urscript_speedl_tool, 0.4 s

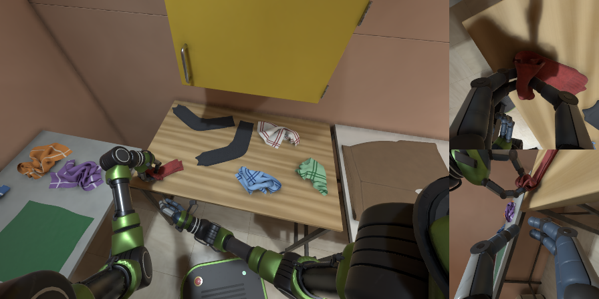R -250 790 284, -79 14 60, 39 87 30, 14, tips 0 -16 146, 12 15 147, -12 16 146. L -323 777 414, 1 100 3, 63 -3 78, 8, tips 0 13 143, 12 -13 145, -12 -13 145. Base. Head -9 54. Camera 1595, 0 81 58, 100 0 0

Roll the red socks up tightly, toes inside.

speedl(in_tool([0.000, 0.000, 0.000, 0.00, 0.00, 0.00]), a=5) # right
rq_move(226) # right
set_thumb([0.000, 0.000, 0.000]) # right
set_index([0.000, 0.000, 0.000]) # right
set_middle([0.000, 0.000, 0.000]) # right
speedl(in_tool([0.002, 0.015, -0.007, 0.60, 0.02, 0.18]), a=5) # left
rq_move(255) # left
set_thumb([0.000, 0.000, 0.000]) # left
set_index([0.000, 0.000, 0.000]) # left
set_middle([0.000, 0.000, 0.000]) # left
set_base([0.000, 0.000, 0.000])
set_head([0.00, 0.00])
